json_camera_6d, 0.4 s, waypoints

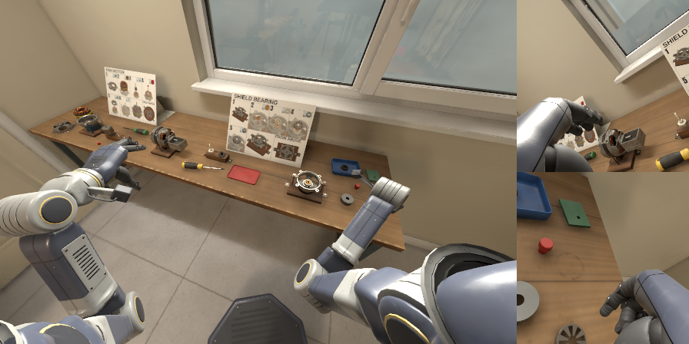R 427 141 648, 0 67 74, 86 -38 35, 31, tips 15 15 125, 15 78 125, 6 43 74, -10 40 66, -22 39 59. L -343 -15 493, -3 16 99, 4 99 -16, 96, tips 15 12 123, 21 -106 124, 4 -106 125, -13 -107 122, -28 -104 102. Base. Camera 641, 0 -67 -74
{"right": {"position": [0.427, 0.141, 0.648], "rotation": [-0.513, -0.636, 0.576, 0.858, -0.380, 0.346], "gripper": 0.031, "thumb": [0.015, 0.015, 0.125], "index": [0.015, 0.078, 0.125], "middle": [0.006, 0.043, 0.074], "ring": [-0.010, 0.040, 0.066], "little": [-0.022, 0.039, 0.059]}, "left": {"position": [-0.343, -0.015, 0.493], "rotation": [0.999, -0.031, 0.032, 0.036, 0.987, -0.157], "gripper": 0.096, "thumb": [0.015, 0.012, 0.123], "index": [0.021, -0.106, 0.124], "middle": [0.004, -0.106, 0.125], "ring": [-0.013, -0.107, 0.122], "little": [-0.028, -0.104, 0.102]}, "base": [0.000, 0.000, 0.000]}

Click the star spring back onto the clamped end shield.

{"right": {"position": [0.422, 0.171, 0.689], "rotation": [-0.514, -0.636, 0.576, 0.858, -0.379, 0.347], "gripper": 0.030, "thumb": [0.015, 0.015, 0.125], "index": [0.015, 0.078, 0.125], "middle": [0.006, 0.043, 0.073], "ring": [-0.010, 0.040, 0.066], "little": [-0.022, 0.039, 0.059]}, "left": {"position": [-0.343, -0.015, 0.493], "rotation": [0.999, -0.032, 0.031, 0.036, 0.987, -0.157], "gripper": 0.096, "thumb": [0.015, 0.012, 0.123], "index": [0.021, -0.106, 0.124], "middle": [0.004, -0.106, 0.125], "ring": [-0.013, -0.107, 0.122], "little": [-0.028, -0.104, 0.102]}, "base": [0.000, 0.000, 0.000]}
